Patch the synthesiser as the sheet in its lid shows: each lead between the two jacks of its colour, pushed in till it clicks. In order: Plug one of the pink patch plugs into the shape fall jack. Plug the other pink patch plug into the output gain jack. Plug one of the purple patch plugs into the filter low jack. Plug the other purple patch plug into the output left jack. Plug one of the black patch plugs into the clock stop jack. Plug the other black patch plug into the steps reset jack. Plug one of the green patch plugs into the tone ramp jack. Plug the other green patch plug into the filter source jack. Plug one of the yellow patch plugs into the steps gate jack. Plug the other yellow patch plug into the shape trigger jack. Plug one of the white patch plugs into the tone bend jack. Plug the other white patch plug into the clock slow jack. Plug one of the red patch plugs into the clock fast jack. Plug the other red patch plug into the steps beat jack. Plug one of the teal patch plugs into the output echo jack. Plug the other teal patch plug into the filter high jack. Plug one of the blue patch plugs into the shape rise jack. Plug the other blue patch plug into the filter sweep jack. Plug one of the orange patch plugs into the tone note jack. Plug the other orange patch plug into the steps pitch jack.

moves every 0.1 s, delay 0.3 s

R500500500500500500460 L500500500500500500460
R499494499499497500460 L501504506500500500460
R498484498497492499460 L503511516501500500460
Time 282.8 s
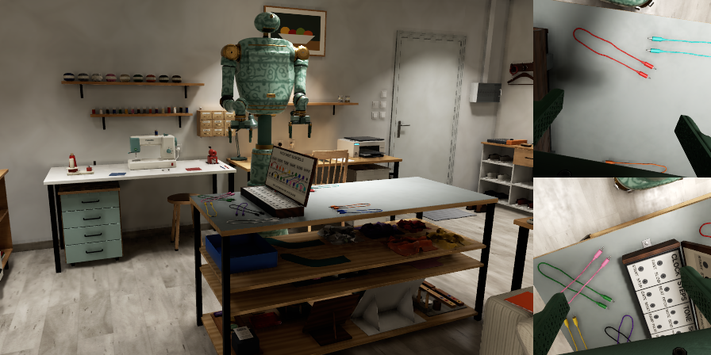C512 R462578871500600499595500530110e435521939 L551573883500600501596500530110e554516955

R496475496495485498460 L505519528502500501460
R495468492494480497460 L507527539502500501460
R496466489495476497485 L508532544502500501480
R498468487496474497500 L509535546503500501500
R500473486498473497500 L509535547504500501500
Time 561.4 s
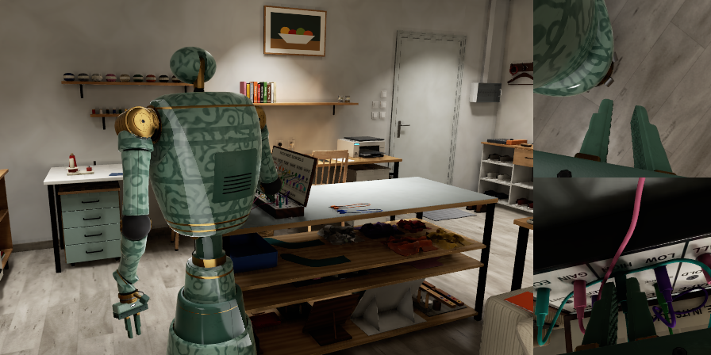C512 R512639767561575525462500593010e510602688 L390720584514598486429500429020e405607558

hold
hold
R500509500
R500507500499499503510
R500506500
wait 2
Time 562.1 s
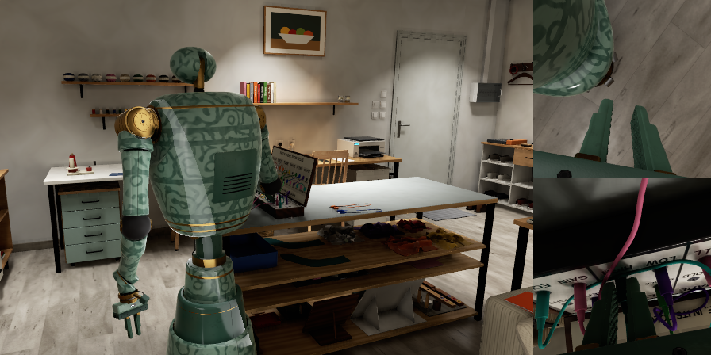C512 R512640767561575525462500593012e510602688 L390720584514598486429500429020e405607558

R499501500499500501503
R494495498
R488486495
R485469494501495500500e493503495
R488456495501489499500e500501494
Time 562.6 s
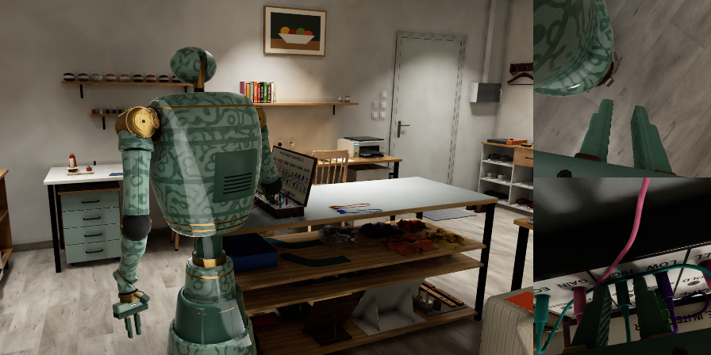C512 R512641767560576525461500592023e509602687 L390720585514598486429500429020e405607558

R505451501501482498500e522495495
R521451507502476497500e547485495
R530452510502472496500e562474494
R532452511502472497500e564466493
R529450514502475499500e553464497
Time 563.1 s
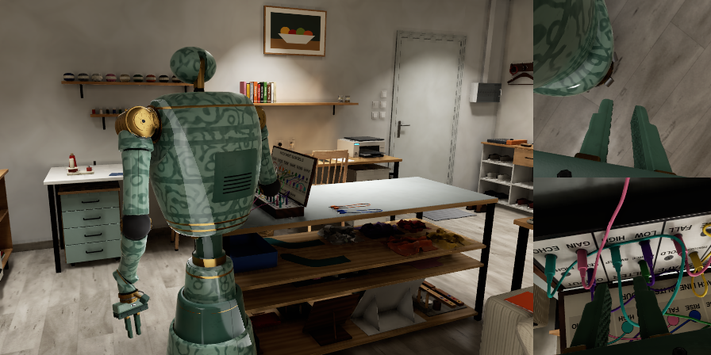C512 R509621766554575538443499582023e517601684 L390720585514598486429500429020e405607558

R525447517500479500500e538468503
R521446520498485501500e522473517
R517446522497491502500e511475530
R512448524495498503500e506470542
R508450524493502503500e504461547
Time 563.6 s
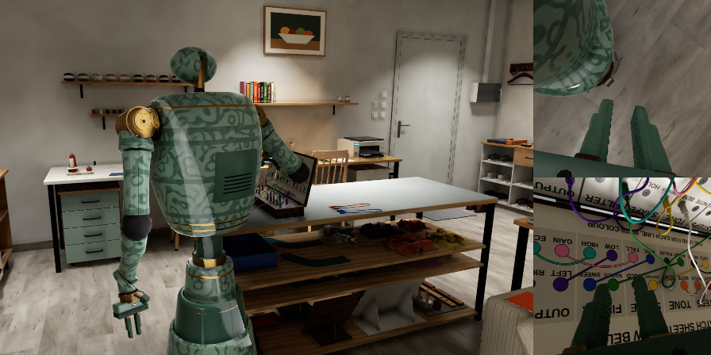C512 R524593774533572561412500548023e542583686 L390720584514598486429500429020e405607558

R504459519494505503500
R501471513495505502500
R500485507497503501500
hold
hold
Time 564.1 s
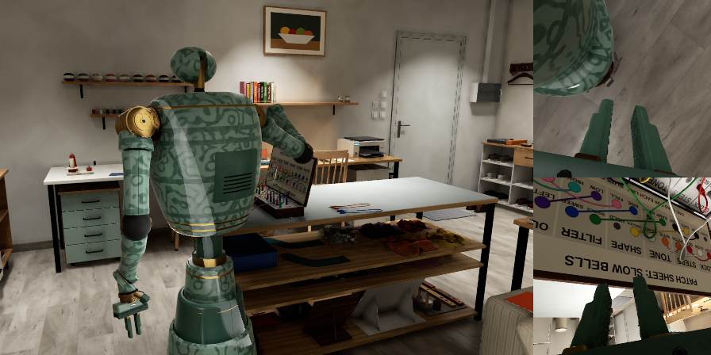C512 R529567785528580553412500547023e544564707 L390720585514598486429500429020e405607558

hold
hold
hold
hold
R500501500
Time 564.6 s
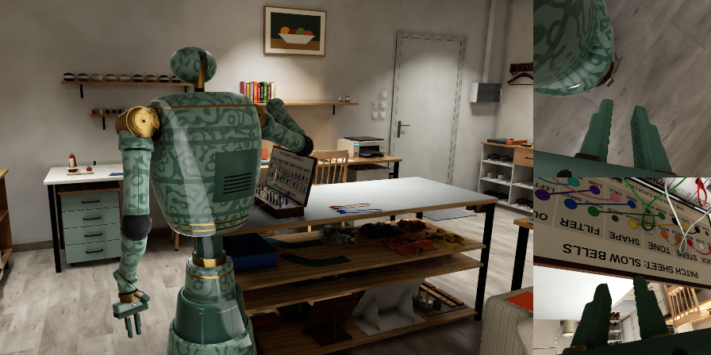C512 R529565786529581551413500549023e544563708 L390720585514598486429500429020e405607558

hold
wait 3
B499497500
B497494501
B495492502
B494489502
